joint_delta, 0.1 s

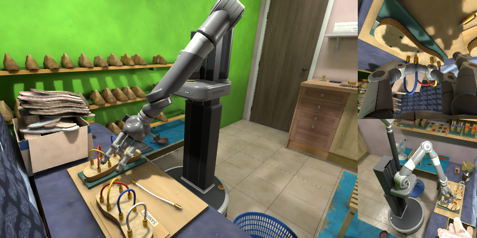R joints -69 57 -46 122 0 8 -9, 561 92 99, 43 -41 -80, 69 73 0, 0, tips 0 -14 159, 30 95 176, 0 7 161, -30 95 176. Torso joints 798. Base. Camera 861 732 498, -66 -66 -36, -71 70 3

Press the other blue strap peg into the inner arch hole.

R502509505492503501504500t500515491i500500500m500477484r500500499 B500500500
